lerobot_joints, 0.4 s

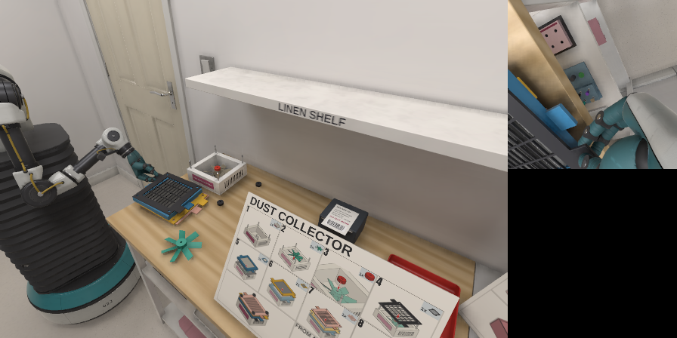R joints -7 21 124 -15 -93 -118, 363 -447 53, 53 -82 -24, -13 20 -97, 1, tips 16 40 123, 24 56 125, 6 56 124, -10 43 56, -22 42 50. Torso joints 291. Base. Camera 67 -1345 647, 57 61 -55, 72 -69 -1
{"j1.pos": -6.8, "j2.pos": 20.5, "j3.pos": 123.8, "j4.pos": -14.8, "j5.pos": -93.4, "j6.pos": -118.5, "grip.pos": 1, "thumb_x.pos": 15.6, "thumb_y.pos": 39.9, "thumb_z.pos": 123.3, "index_x.pos": 23.9, "index_y.pos": 55.7, "index_z.pos": 125.1, "middle_x.pos": 6.5, "middle_y.pos": 55.6, "middle_z.pos": 124.2, "ring_x.pos": -10.0, "ring_y.pos": 42.9, "ring_z.pos": 55.7, "little_x.pos": -22.0, "little_y.pos": 42.0, "little_z.pos": 50.5, "t1.pos": 290.7, "forward.pos": 0.0, "left.pos": 0.0, "turn_left.pos": 0.0}

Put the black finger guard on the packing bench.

{"j1.pos": -6.7, "j2.pos": 20.5, "j3.pos": 123.7, "j4.pos": -14.8, "j5.pos": -93.4, "j6.pos": -118.5, "grip.pos": 7, "thumb_x.pos": 16.2, "thumb_y.pos": 35.8, "thumb_z.pos": 123.5, "index_x.pos": 24.0, "index_y.pos": 60.5, "index_z.pos": 125.0, "middle_x.pos": 6.5, "middle_y.pos": 59.6, "middle_z.pos": 124.0, "ring_x.pos": -10.1, "ring_y.pos": 43.2, "ring_z.pos": 55.7, "little_x.pos": -21.3, "little_y.pos": 41.2, "little_z.pos": 50.9, "t1.pos": 290.6, "forward.pos": 0.0, "left.pos": 0.0, "turn_left.pos": 0.0}
